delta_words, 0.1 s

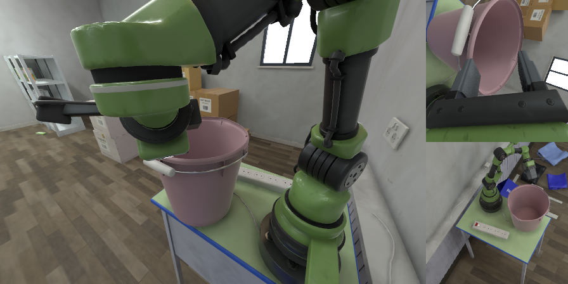R -82 104 243, -22 55 80, -20 -83 52, 59. Camera 1186, 0 46 89, 100 0 0

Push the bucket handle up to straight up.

R left 25 down 37 near 10 tipnear 3 cw 17 tipleft 18
